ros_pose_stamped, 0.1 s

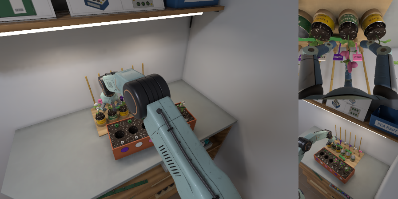R 752 65 987, 44 0 -90, 46 86 22, 67, tips 0 -42 146, 36 21 147, -36 20 147. Base. Camera 45 169 1574, 68 -37 -63, -48 -88 0
pose: {position: {x: 0.7515, y: 0.0651, z: 0.9869}, orientation: {x: 0.257, y: 0.940, z: 0.059, w: 0.218}}
gripper: {position: 0.0675}
thumb: {thumb_x: 0.0000, thumb_y: -0.0421, thumb_z: 0.1464}
index: {index_x: 0.0362, index_y: 0.0212, index_z: 0.1466}
middle: {middle_x: -0.0356, middle_y: 0.0205, middle_z: 0.1466}
base: {forward: 0.0000, left: 0.0000, turn_left: 0.000}

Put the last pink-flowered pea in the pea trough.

pose: {position: {x: 0.7516, y: 0.0651, z: 0.9629}, orientation: {x: 0.257, y: 0.940, z: 0.060, w: 0.218}}
thumb: {thumb_x: 0.0000, thumb_y: -0.0422, thumb_z: 0.1465}
index: {index_x: 0.0361, index_y: 0.0213, index_z: 0.1466}
middle: {middle_x: -0.0352, middle_y: 0.0204, middle_z: 0.1465}
